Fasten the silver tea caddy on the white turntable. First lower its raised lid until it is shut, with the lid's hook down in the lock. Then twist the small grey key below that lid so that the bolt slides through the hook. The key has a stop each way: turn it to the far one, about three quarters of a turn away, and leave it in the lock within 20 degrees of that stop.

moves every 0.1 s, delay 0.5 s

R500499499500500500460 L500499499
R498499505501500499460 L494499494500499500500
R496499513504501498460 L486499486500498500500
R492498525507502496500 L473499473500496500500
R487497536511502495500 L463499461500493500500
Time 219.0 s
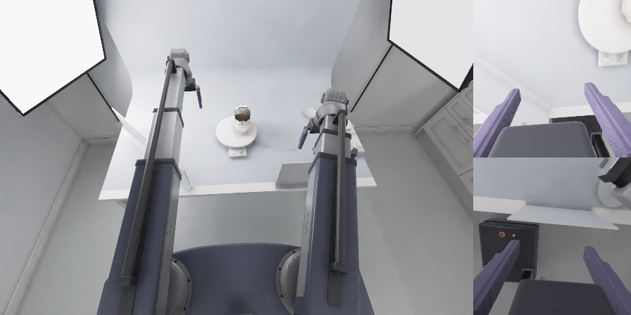C556 R576675377500600500600500506080e569612353 L446675435500600500600500506080e447612410

R482495545513502494460 L456499451500492500500
R478493550515502494460 L454499445500491500500
R474491551516502495460 L456499442500491500500
R471489550517501496468 L460499441500491500500
R468487548517501497500 L464499441500491500500
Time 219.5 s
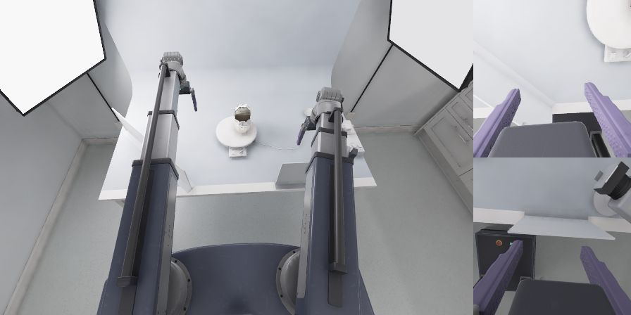C556 R574675384504600506600496504068e567612355 L438675427500600500600500510080e443612404

R465485548517500498500 L467499440500491500500
R461483547518500499500 L470499438499491501500
R458481545518499501500 L474499438499491501500
R454479542518498502500 L478499439500490500500
R452478540518498503500 L481499439500490500500
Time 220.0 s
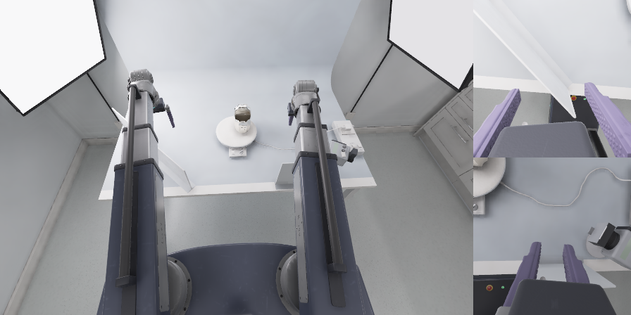C556 R561671410513594532599487499023e553612364 L417675399501600500597499525080e425612378

R448476537517497504500 L484499438499491500500
R445475535517496505500 L487499438499491501500
R445475530516496505500 L491499442500492501500
R447476525515496505500 L495499447500492501500
R456479519512496505500 L498499458499494500500
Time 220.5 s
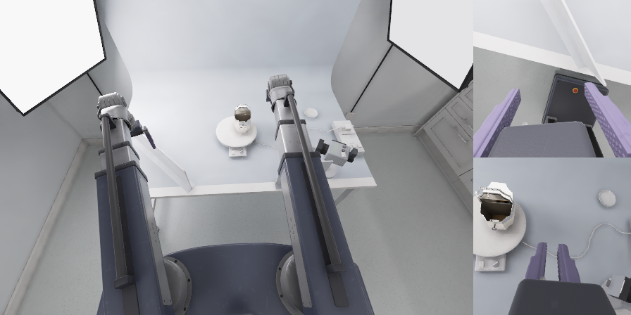C556 R540663433512580558599488496013e536612371 L404675369501600501591499541080e414612348

R469485512508497504500 L499499471499495500500
R483491506505498503500 L500499485
R493496502
L501499499
R501499500
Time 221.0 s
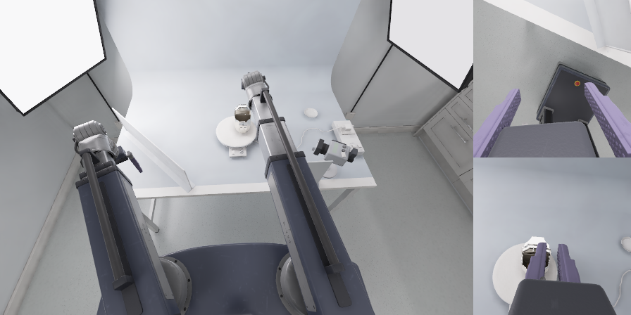C556 R513651448502562578600497500013e518612375 L399675340500600501584500554080e413612320

hold
hold
hold
hold
R502499500
hold
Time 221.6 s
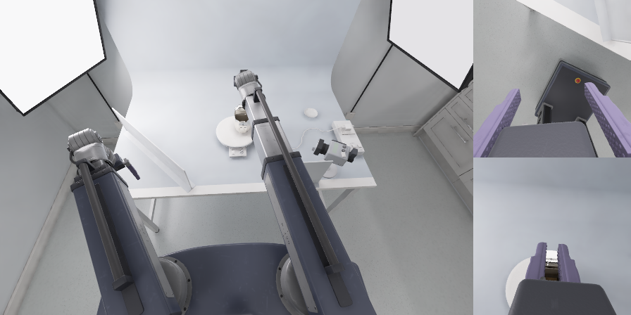C556 R506648451498558582600500502013e513612375 L399675334500600500582500557080e413612313

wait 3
R501502499 L501502500
R501507499e500507500 L501507500e500507500
R500512500e500513500 L500512500e500513500
R500517500e499518500 L500517499e500518500
R500522500e500521501 L500522499e500521499
R501526500e500524501 L501526500e500524500
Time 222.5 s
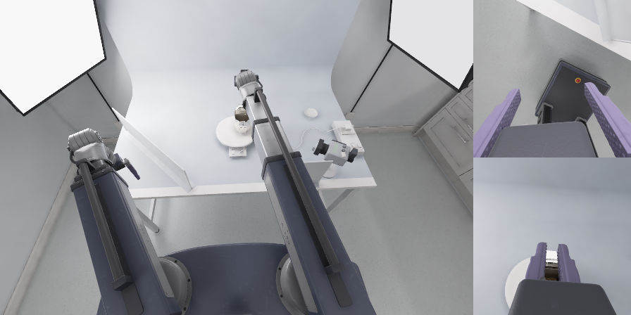C556 R507648451498557582600500502013e514612375 L399675334500600500582500557080e413612313

R501530500e500524503 L501530500e500524500
R501529500e500524503 L501530500e500524500
R500526500e500524501 L500529500e500524500
R500526499e500524500 L500530500e500524500
R500526499e500523500 L500529500e500523500
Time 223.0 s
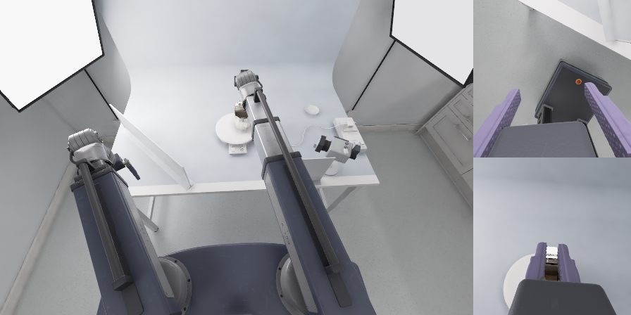C556 R507648451498558582600500502013e514611375 L399675334500600500582500557080e413611313

R501525500e500523500 L501529499e500523500
R501525500e500523500 L501529499e500523500
R501525500e500524500 L501529500e500524500
R500527499e500524501 L500530500e499524500
R500527500e500524501 L500530500e500524500
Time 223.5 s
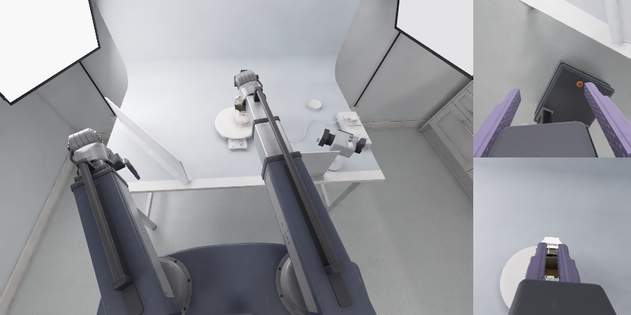C556 R507649451498559581600500502013e514611376 L399675334500600500582500557080e413611313

R500526500e500524501 L500529500e500524500
R501526500e500524501 L500530500e500524500
R501525499e500523500 L501529500e500523500
R501526500e500523500 L501530499e500523500
R500525500e500523500 L501529500e500523500
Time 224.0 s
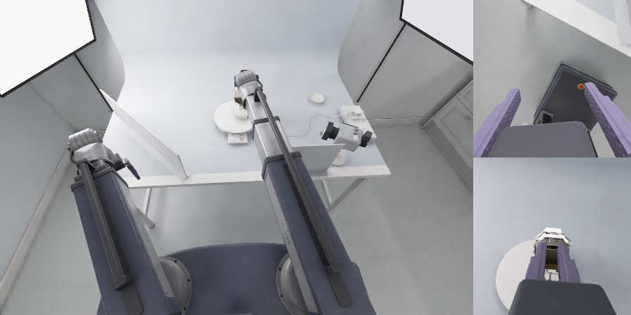C556 R507649451498559581600500502013e514611376 L399675334500600500582500557080e413611313

R500526500e499524501 L500530500e500524500
R500525499e500524500 L500529500e500524500
R500524499e500524500 L500528499e500524500
R501521500e500524498 L500525500e500524500
R501517500e500520498 L500519500e500520500
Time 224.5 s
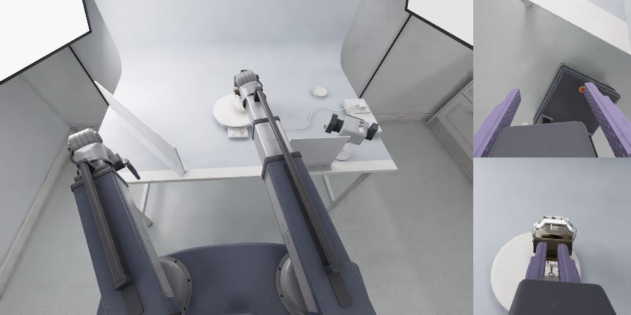C556 R507649451498559581600500502013e514611376 L399675334500600500582500557080e413611313

R501510500e500513499 L501512500e500513500
R500503500
hold
hold
hold
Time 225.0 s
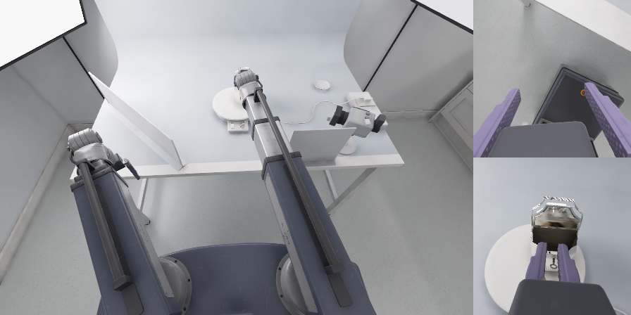C556 R507648451498558582600500502013e514611375 L399675334500600500582500557080e413611313

R501500508
R500501517499500500500
R500502524
R500502525499500500500
R500501524
R500500523
